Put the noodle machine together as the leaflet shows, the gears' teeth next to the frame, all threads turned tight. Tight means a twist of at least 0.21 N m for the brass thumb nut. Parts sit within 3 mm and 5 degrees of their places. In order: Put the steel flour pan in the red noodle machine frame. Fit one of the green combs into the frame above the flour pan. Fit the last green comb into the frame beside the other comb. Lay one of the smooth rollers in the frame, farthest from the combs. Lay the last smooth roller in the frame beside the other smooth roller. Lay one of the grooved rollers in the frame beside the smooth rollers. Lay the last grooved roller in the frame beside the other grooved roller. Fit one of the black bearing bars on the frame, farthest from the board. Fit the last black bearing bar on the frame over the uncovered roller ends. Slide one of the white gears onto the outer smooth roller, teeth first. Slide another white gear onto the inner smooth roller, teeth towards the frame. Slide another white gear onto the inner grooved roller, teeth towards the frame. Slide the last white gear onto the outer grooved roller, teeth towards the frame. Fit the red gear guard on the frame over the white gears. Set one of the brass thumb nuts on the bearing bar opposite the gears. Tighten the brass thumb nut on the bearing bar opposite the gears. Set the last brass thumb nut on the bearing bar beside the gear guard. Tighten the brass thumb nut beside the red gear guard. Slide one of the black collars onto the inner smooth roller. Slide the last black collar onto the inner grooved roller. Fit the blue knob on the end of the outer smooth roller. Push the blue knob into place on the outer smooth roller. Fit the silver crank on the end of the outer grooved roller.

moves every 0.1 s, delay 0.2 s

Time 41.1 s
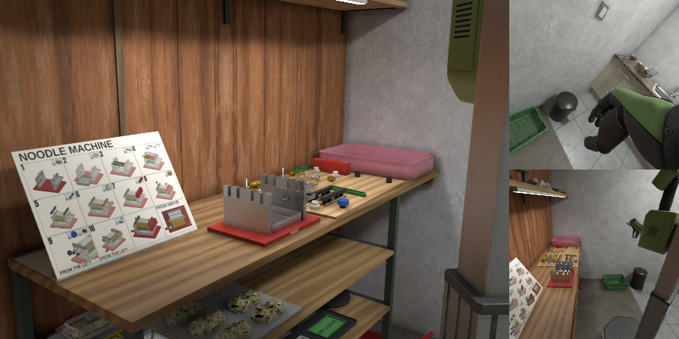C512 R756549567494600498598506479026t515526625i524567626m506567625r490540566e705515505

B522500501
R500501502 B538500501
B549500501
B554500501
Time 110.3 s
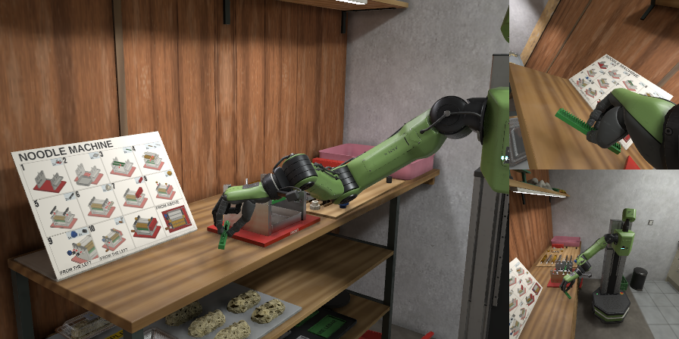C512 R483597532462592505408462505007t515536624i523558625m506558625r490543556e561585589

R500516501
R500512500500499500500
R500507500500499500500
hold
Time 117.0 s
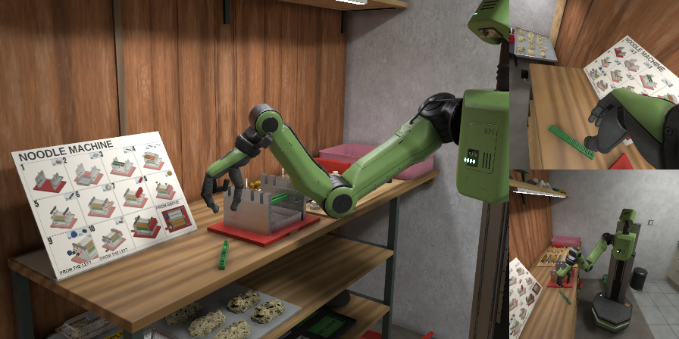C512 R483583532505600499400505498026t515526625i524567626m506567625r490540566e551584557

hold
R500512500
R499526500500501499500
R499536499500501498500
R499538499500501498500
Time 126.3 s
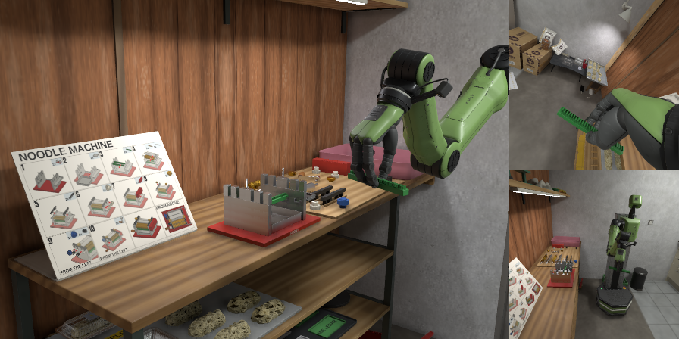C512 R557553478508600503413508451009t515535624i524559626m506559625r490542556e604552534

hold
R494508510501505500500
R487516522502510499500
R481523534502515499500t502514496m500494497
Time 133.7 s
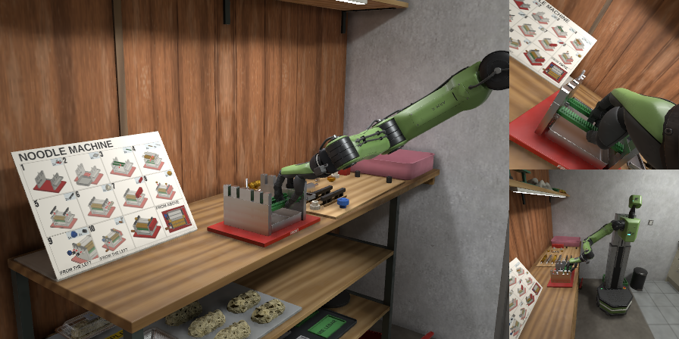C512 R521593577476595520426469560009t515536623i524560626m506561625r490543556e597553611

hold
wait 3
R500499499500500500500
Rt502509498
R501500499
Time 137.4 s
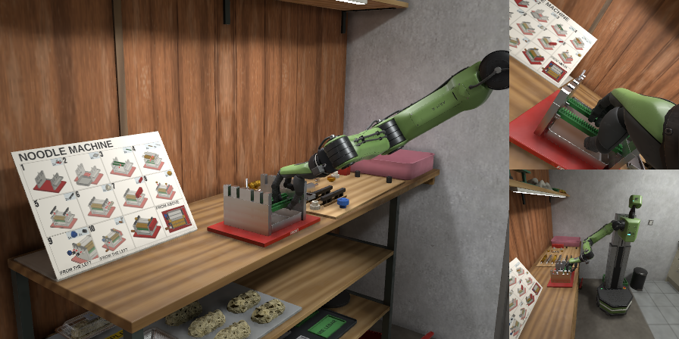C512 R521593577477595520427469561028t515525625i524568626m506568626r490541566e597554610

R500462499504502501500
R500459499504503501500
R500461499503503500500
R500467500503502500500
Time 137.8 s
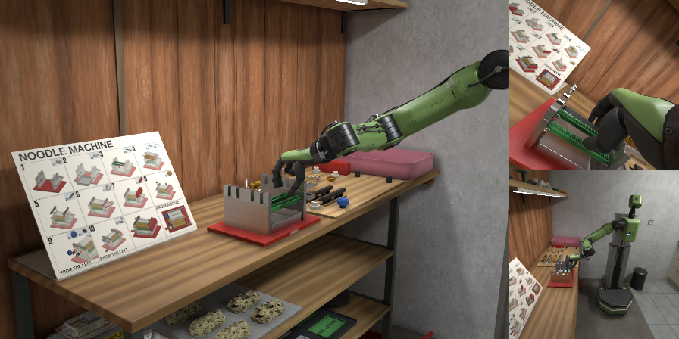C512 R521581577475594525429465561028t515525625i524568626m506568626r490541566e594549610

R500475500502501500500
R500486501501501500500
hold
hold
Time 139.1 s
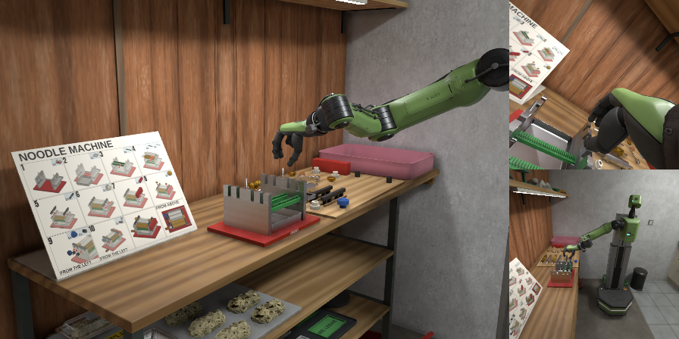C512 R521565592479592532437462567028t515525625i524568626m506568626r490541566e592544615

R500500501500500500500 B510499429
B511499424
B512499421
B513499420
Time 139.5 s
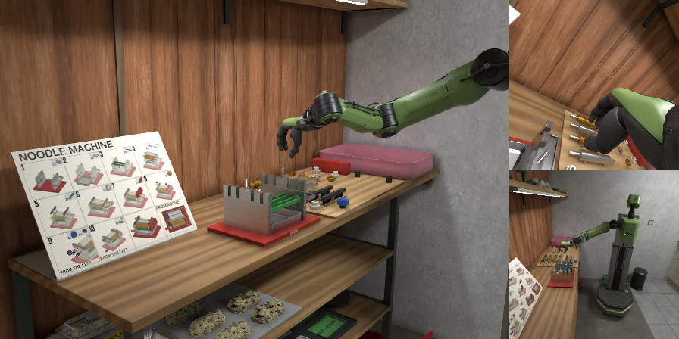C512 R526565624486592536451462578028t515525625i524568626m506568626r490541566e600544632

B513499419
B512499421
B511499424
B511499428
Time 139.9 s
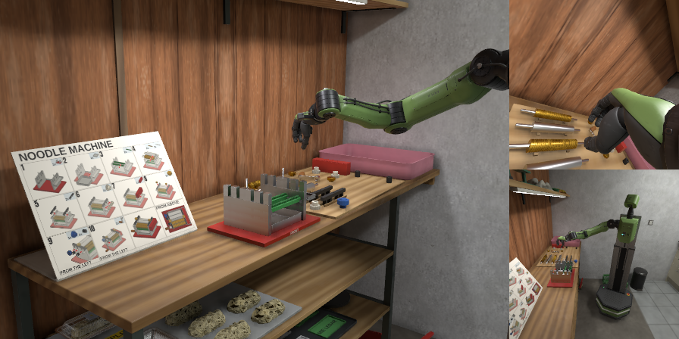C512 R538565656494592538468462587028t515525625i524568626m506568626r490541566e614544650

B510499435
B509499443
B507499451
B506500461
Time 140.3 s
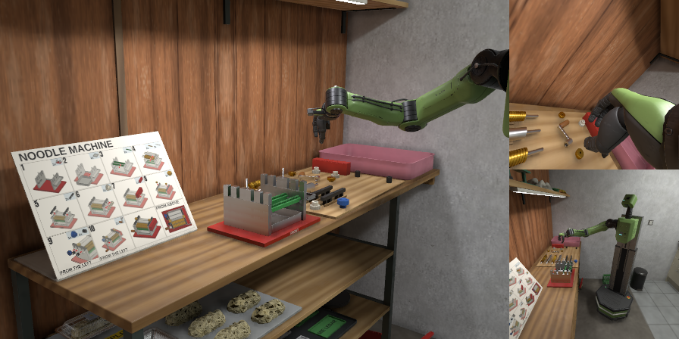C512 R560565689503592538489462592028t515525625i524568626m506568626r490541566e630544664

R501499499 B504500471
B503500482
R499500499 B502500491
R499500499 B511500489
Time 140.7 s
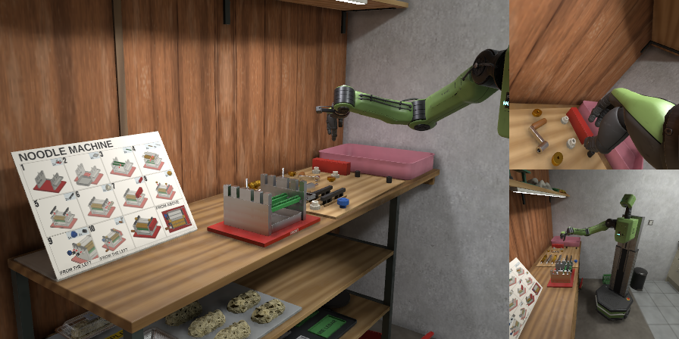C512 R571565701506592538499462593028t515525625i524568626m506568626r490541566e641544670

B525499476
B538498463
R497502501 B540498462
R499501501 B532499472
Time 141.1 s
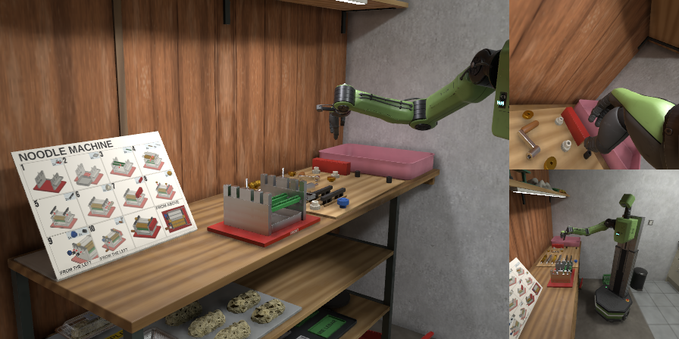C512 R574565707508592537505462592028t515525625i524568626m506568626r490541566e641544672

R502499500 B516500486
hold
R504497498
hold
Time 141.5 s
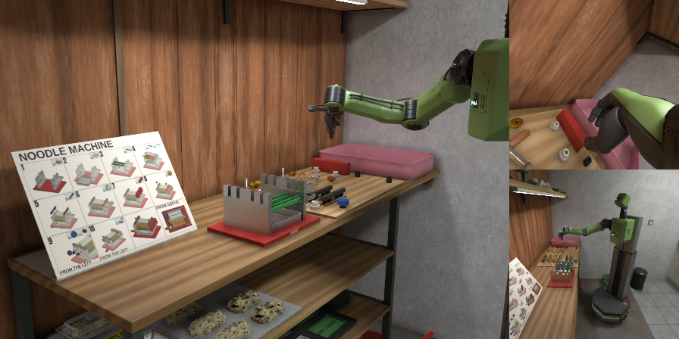C512 R572566714512592537511462592028t515525625i524568626m506568626r490541566e638544675

hold
hold
hold
hold
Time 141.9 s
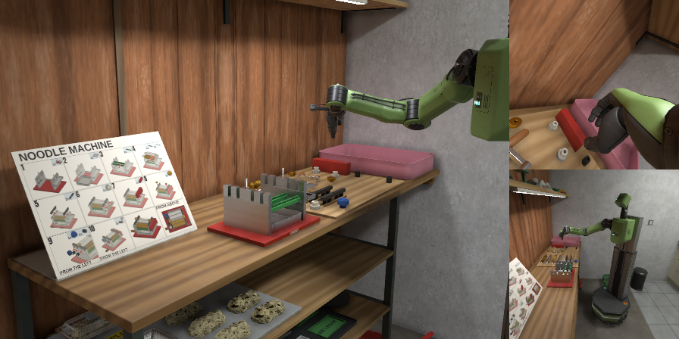C512 R573565714511592537511462592028t515525625i524568626m506568626r490541566e638544675

R492506490498493499500t500494500i500506500m501507500
R481514480496486498500
R472520469494479498500i500505499
R467522460494474498500
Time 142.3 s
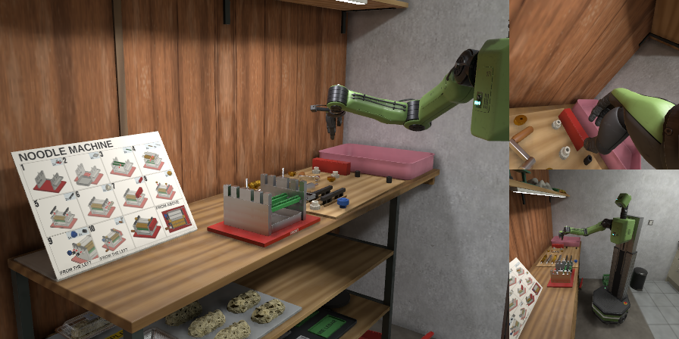C512 R571567711510593536504464593035t515522625i524572626m506572626r490541566e638545674

R463522449494469499500
R461520442495466501500
R463514441496467502500
R467509442497470503500
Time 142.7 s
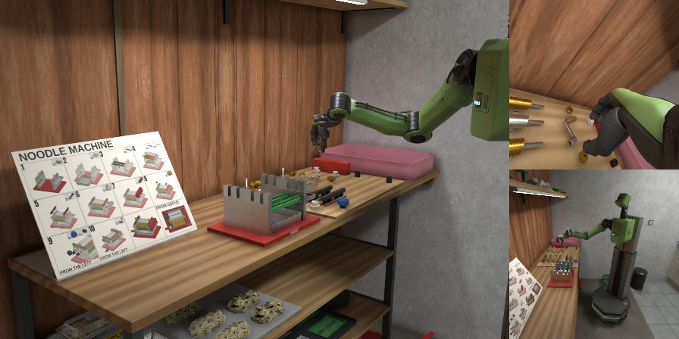C512 R557576693499596529467472590040t515519625i524575625m507575626r490541566e637555668

R472504448499475504500
R478501455500479505500
R484499465500483504500
R489499474500488503500
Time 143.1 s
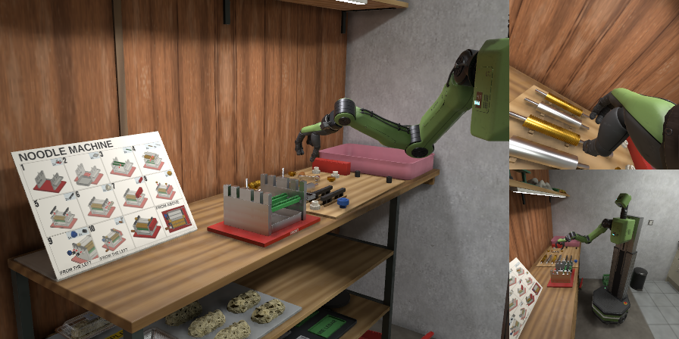C512 R545579673486596524437473573040t515519625i524575625m507575626r490541566e636565659

R494499485500494502500
hold
hold
hold
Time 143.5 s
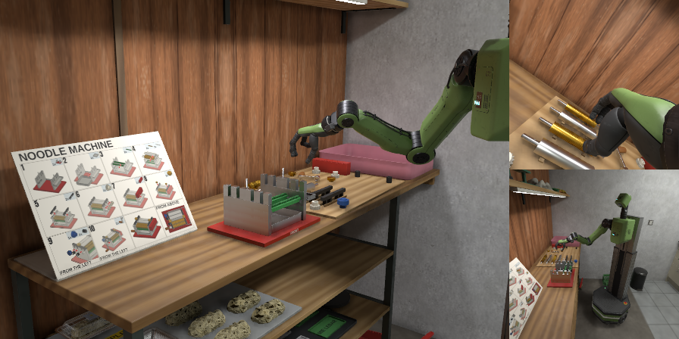C512 R539578661477595521426469560040t515519625i524575625m507575626r490541566e635569654

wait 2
R500513501499499499500
R500527503
R501536505498498498500
R501538505497498499500
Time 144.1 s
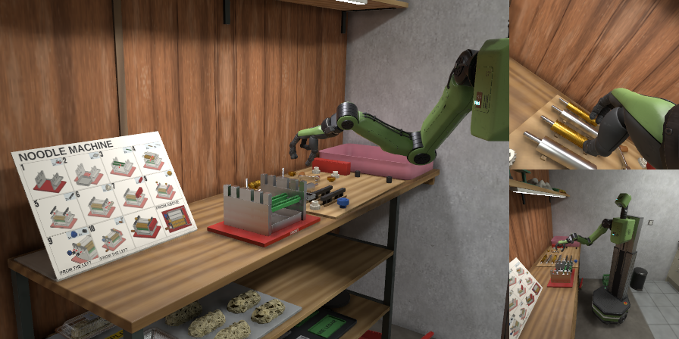C512 R539582661478595520425470560040t515519625i524575625m507575626r490541566e636570653

R501536504497498499500
R501532503498498499500
R500526502498499498500
R500523501498500498500
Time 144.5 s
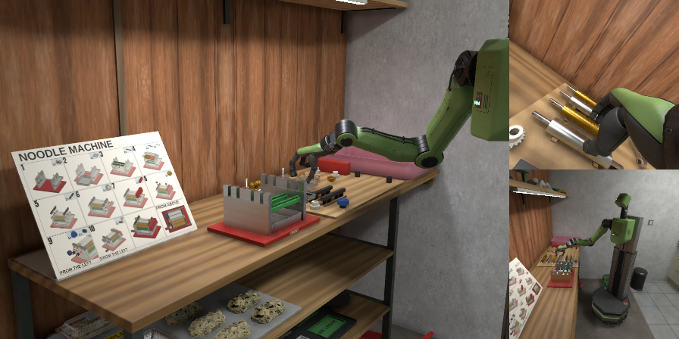C512 R540596663479596517424473559040t515519625i524575625m507575626r490541566e641572652

R499518500498500498500
R500514500
R500507500
hold
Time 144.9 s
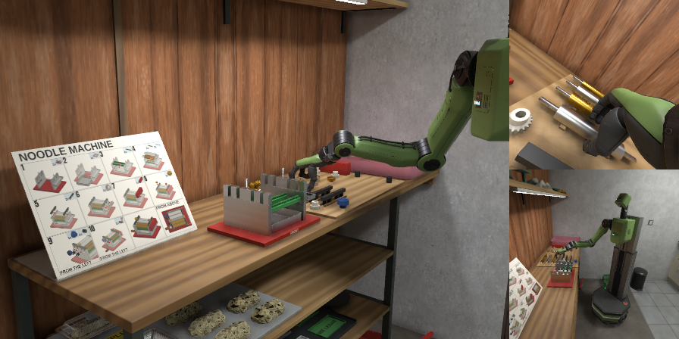C512 R540607664482597513422478559040t515519625i524575625m507575626r490541566e642574649

R500501500500500500500t501506500i500497501m500495500
Rt501507500i500496501m500494500
Ri500495500m500494500
Rt500505500i500493500m500494500
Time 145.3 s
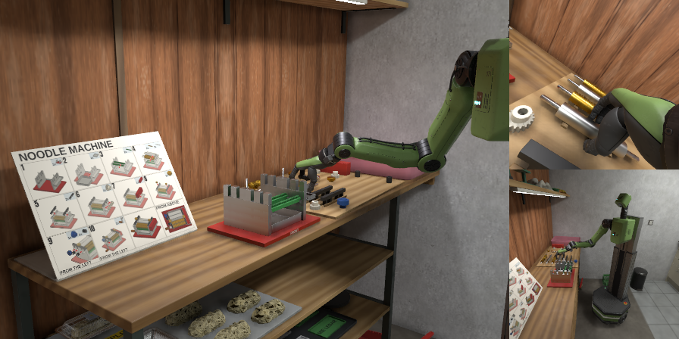C512 R540608663482598513422478559035t515522625i524573626m507572626r490541566e642575648

Rt500502500i500493500m500493500
Rt500499500i500497500m500499499
Rt500508498i499497499m499496498r500500499
Rt501515496i499495498m499493497r500500497
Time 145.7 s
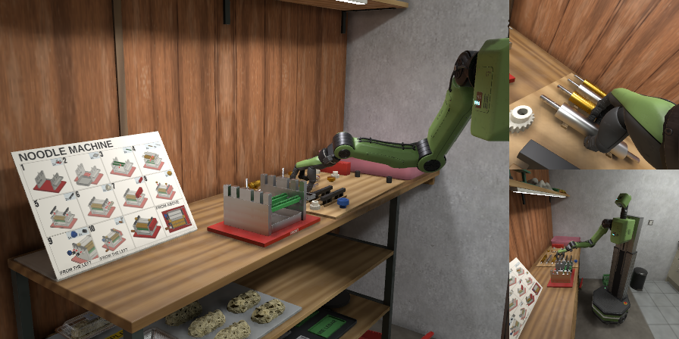C512 R540608663482598513422478559027t515526625i524568626m507568627r490541566e642575648

R501500500t501520494i499492497m499491496
Rt501518495r500500497
Ri499491498m500490497r500500497
Rr500500497
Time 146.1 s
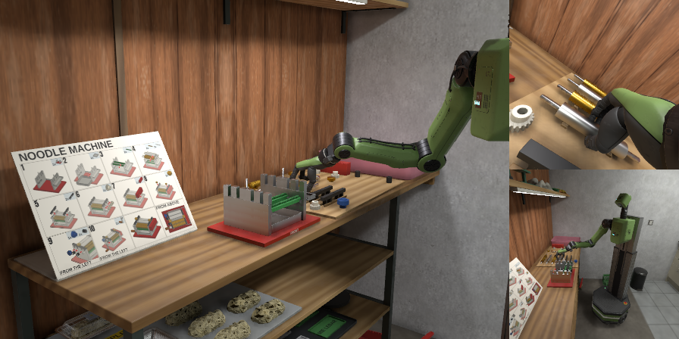C512 R540608664482598513422478559025t515528624i524567625m506567625r490541563e642575648

Rr500500497
hold
Rr500501497
R500500499
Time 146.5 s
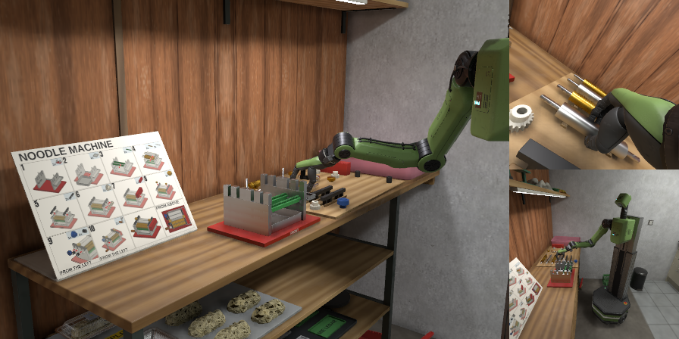C512 R540608664482598513422478559025t515527624i524567626m507567626r490541560e642575648

hold
Rr500501498
hold
R500498500
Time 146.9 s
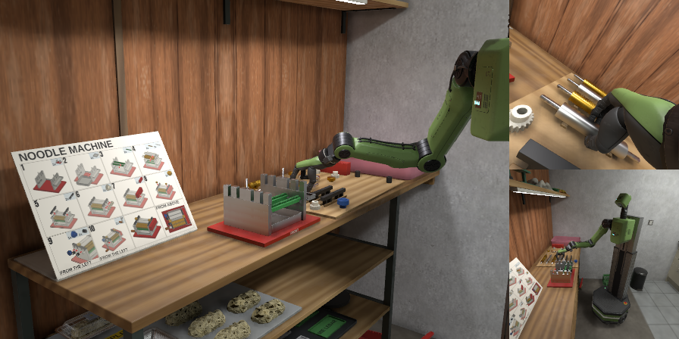C512 R540608664482598513422478559025t515527624i524567626m507567626r490542557e642575648

R500486499501500501500
R500471499503500503500
R500455499504501503500
R501445500504504502500
R501442505504509499500
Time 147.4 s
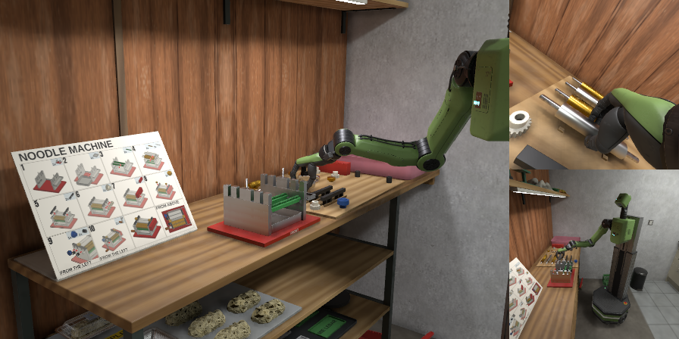C512 R540605664481597514422477559025t515527624i524567625m507567626r490543556e642574650

R503445515502514497500
R508452529499521497500
R514460540498527500500
R517467541498527502500
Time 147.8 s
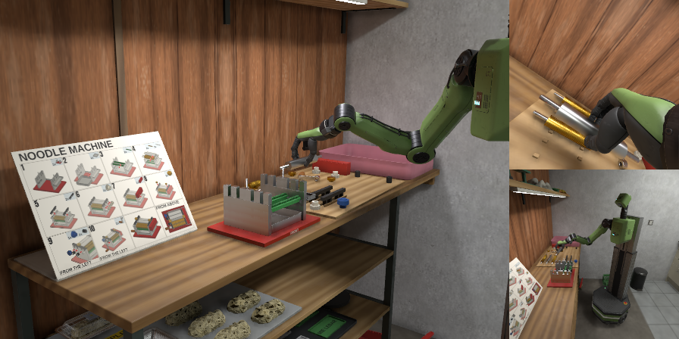C512 R540580667483596522430473566025t515527624i524567625m507567626r490543556e634568655

R516472535498524502500
R514477526499519502500
R512482518500514502500
R507490509500508501500
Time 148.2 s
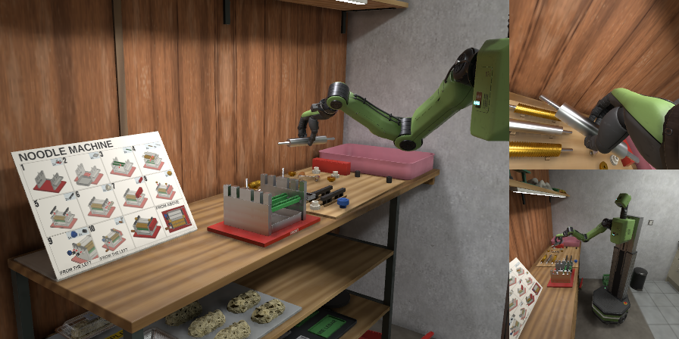C512 R547566682490597523459475588025t515527624i524567625m507567626r490543556e627558662

hold
hold
hold
hold
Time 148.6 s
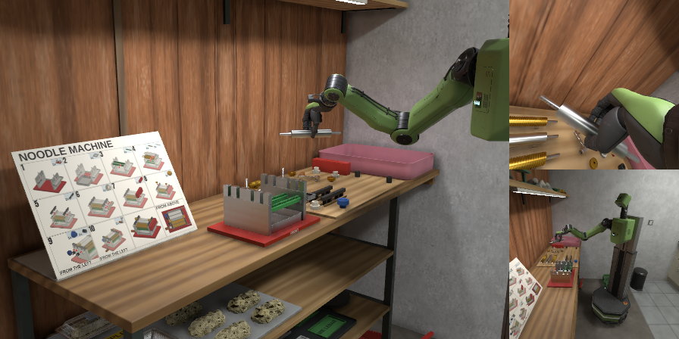C512 R549562687492597523472475593025t515527624i524567625m507567626r490543556e626555664

R501498500 B500500501
B500500508
B500500520
Rt502518495r499501500 B500500535
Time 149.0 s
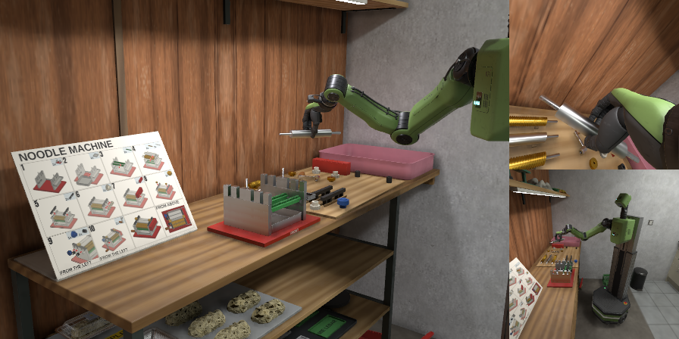C512 R550562687492597524472475593025t515527624i524567625m507567626r490543556e626555664

R499498498 B500500548
R499498498 B500500558
R500499498 B500500567
R500499498 B500500573
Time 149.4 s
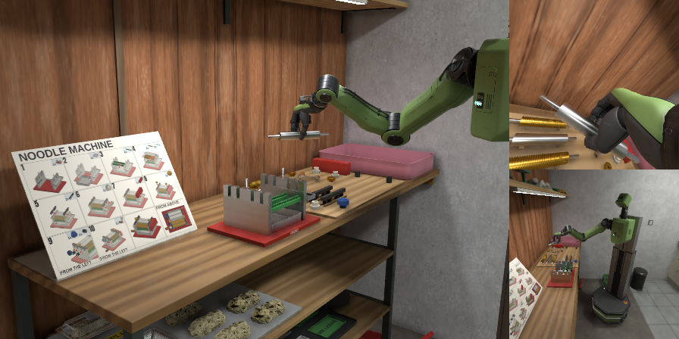C512 R536562673489597523462475589025t515527624i524567625m507567626r489543556e617555659

B500500576
B500500576
R501498499500500500500 B499500574
B499500569
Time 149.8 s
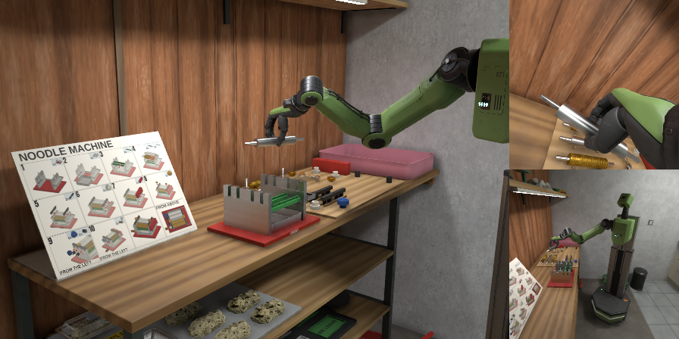C512 R514562641485597519443475579025t515527624i524567625m507566626r489543556e597555646

B500500562
B500500551
B500500539
B500500525
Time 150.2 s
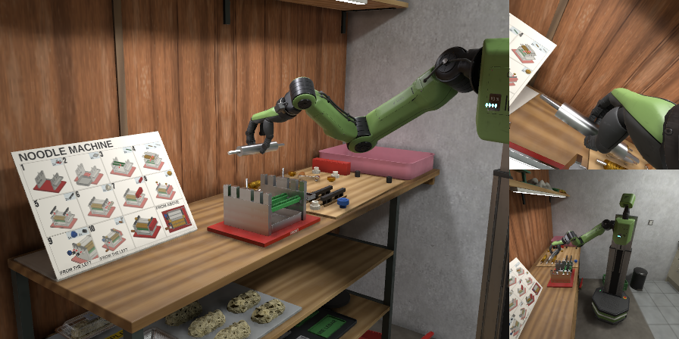C512 R503562612482597517430475567025t515527624i524567625m507566626r489543556e581555628

R501498501 B500500511
R501499502
hold
hold
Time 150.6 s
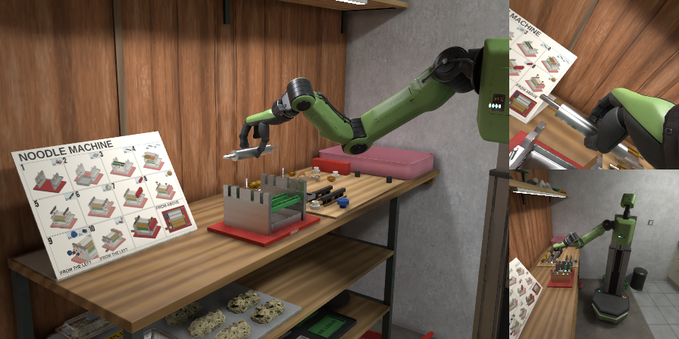C512 R498562598480597515425475561025t515527624i524567625m507566626r489543556e575555621

hold
hold
R501498500500500500500
hold
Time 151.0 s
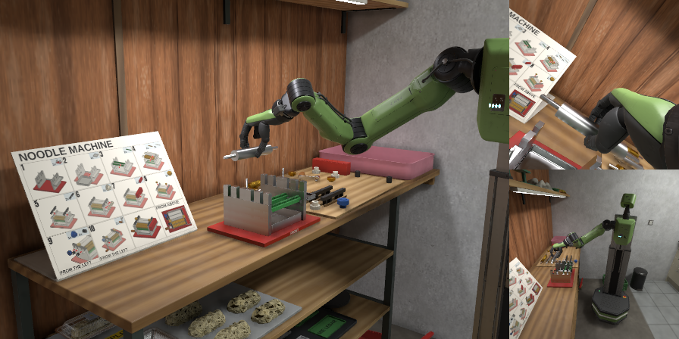C512 R499562598480597515425475562025t515527624i524567625m507566626r489543556e575555621

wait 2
R499508498499500499500
R498518496499499498500
R498525496498499496500
R498524496498499496500
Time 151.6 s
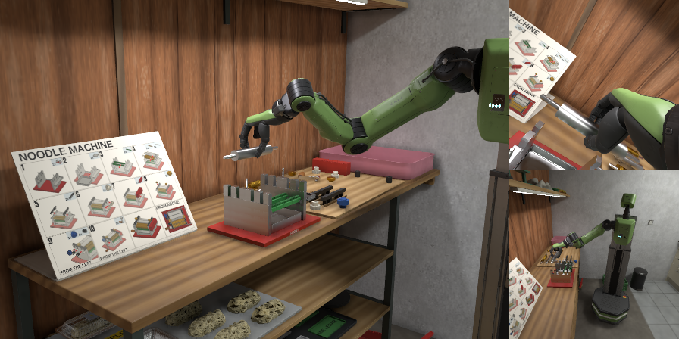C512 R498563598481597515425476562025t515527624i524567625m507566626r489543556e576555621

R498521496498499497500
R499516497499499498500
R500508498
hold
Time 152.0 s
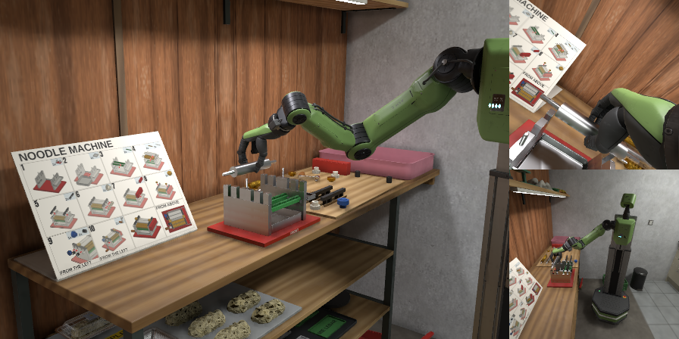C512 R498573597485598513423481561025t515527624i524567625m507566626r489543556e578559619

R500499499500500500500
hold
hold
hold
hold
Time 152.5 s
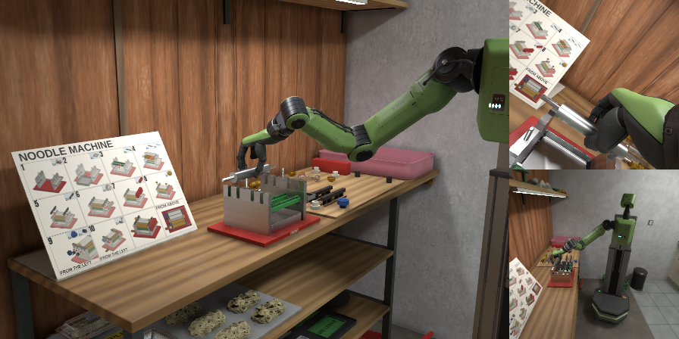C512 R497576596487598512423482561025t515527624i524567625m507566626r489543556e578560618

hold
R501500499
R501503499500500499500
R501507499499500499500
R500510499499500499500
R500514500499500499500
R500517500499500499500
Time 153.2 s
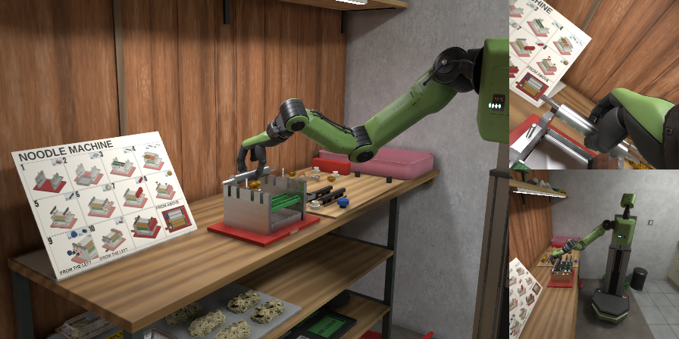C512 R497578596488599511423483561025t515527624i524567626m507566626r489543556e579561618

R501517500499500499500
R501513499499500499500
R501507499
hold
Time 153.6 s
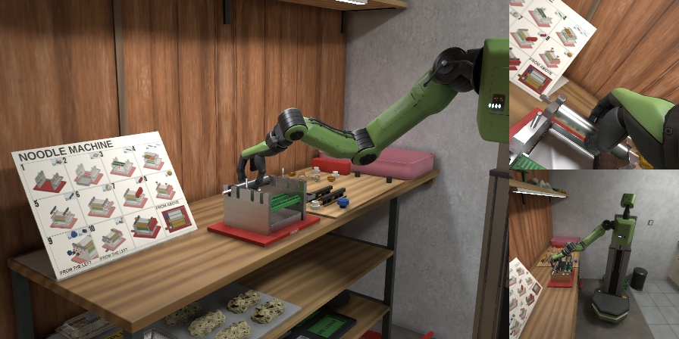C512 R497586596490599510422486561025t516527624i524567626m507566626r489543556e581563617

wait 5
R501497499
hold
hold
hold
R501499499t500509498i499496499m500495498
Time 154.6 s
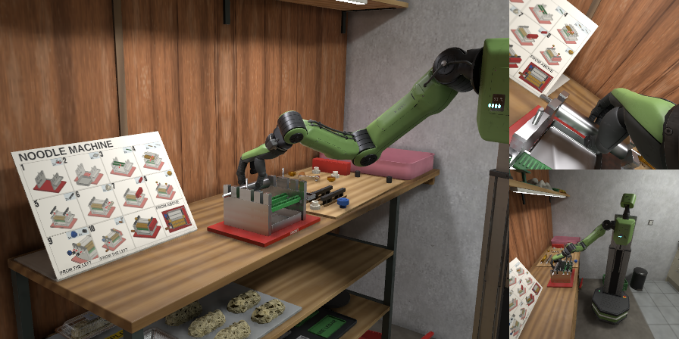C512 R497587596490599509422486561025t515527624i524567626m507567626r489543556e581563617

Rt500499500i500499500m500499500
Rt500499500i500501500m500501500
Rt500498500i500503500m500503500
Rt500497500i500504500m500504500
Rt500495500i500505500m500505500r500499502
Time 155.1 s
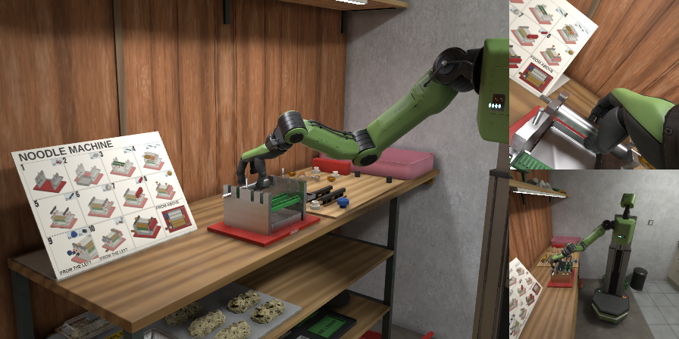C512 R497587596490599509422486561028t515525625i524569626m507568626r489543556e581563617

Ri500503500m500503499r500499505
Rt500498500r500499505
Rr501499505
Rm499500500r501499505
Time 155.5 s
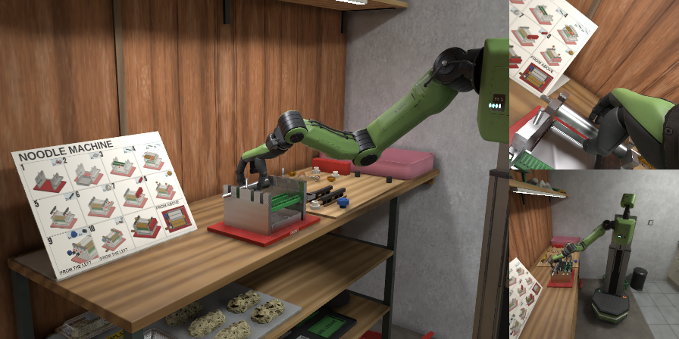C512 R498587596490599509422486561037t515521625i524573626m507573626r489542559e581563617

Rr500499504
Ri500499500r500499503
hold
hold
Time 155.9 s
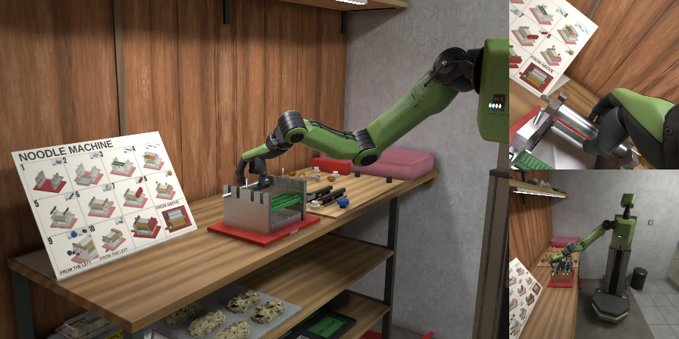C512 R498587596490599509422486561038t515521625i524573626m506573625r490541565e581563617

hold
R500500500
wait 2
R501486499501500500500
R502472498502501500500
R501460498502501500500
R501458498502501500500
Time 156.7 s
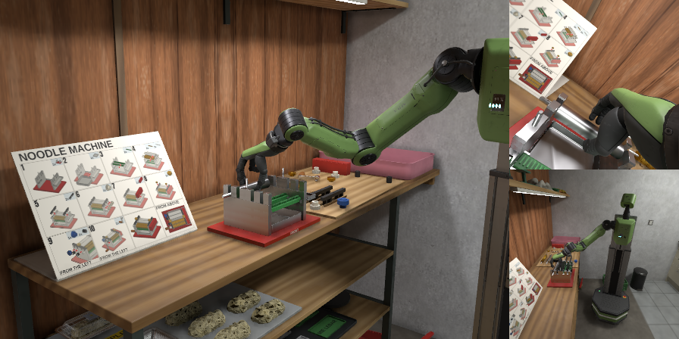C512 R498585596490599510422486561037t515521625i524572626m506573625r490540566e580563617

R500462499
R500470500501501500500
R500484501
R501495500
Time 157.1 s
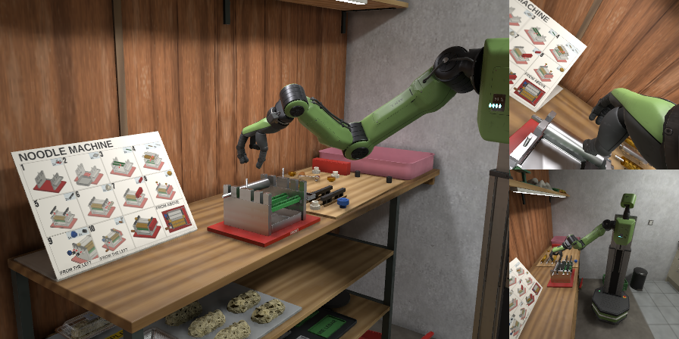C512 R498567595490599512423484562037t515521625i524572626m506573625r490540566e575558615

R501500500
R500500500
hold
R500496500e500496500
R500489500e500489500
R500481499e500482500
